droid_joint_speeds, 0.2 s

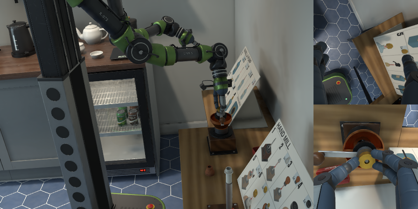R joints -31 29 52 -32 -90 -73, 563 20 192, -3 11 -99, -29 95 12, 19, tips 0 -18 144, 12 17 146, -12 18 146. L joints 64 -1 91 59 -73 79, 393 570 228, 38 18 -90, 88 -37 30, 126, tips 0 75 145, 12 -74 147, -12 -74 147. Torso joints 843. Base. Camera 670 -1432 974, -23 86 -45, 97 20 -10

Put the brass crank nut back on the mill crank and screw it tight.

[0.10, 0.34, -0.60, 0.71, -0.59, 1.81, 0.97, 0.000, 0.000, 0.000, 0.000, 0.000, 0.000, 0.000, 0.000, 0.000, -0.01, 0.00, 0.00, 0.00, 0.00, 0.00, 0.00, 0.000, 0.000, 0.000, 0.000, 0.000, 0.000, 0.000, 0.000, 0.000, 0.000, 0.000, 0.000, 0.00]
